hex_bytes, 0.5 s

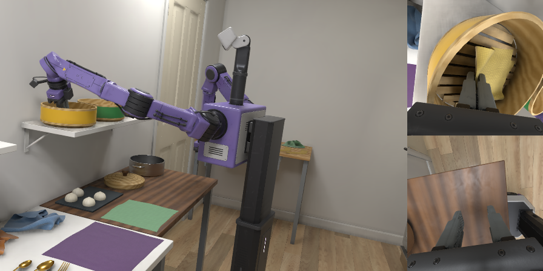R 49 550 2125, 3 100 9, 95 0 -30, 44. L -514 243 1457, 7 89 44, 15 -45 88, 7. Base. Camera 1457, 2 18 98, 99 -11 0

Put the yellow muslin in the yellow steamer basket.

80080080080080080087F83679A7C0957807805C2F800800800
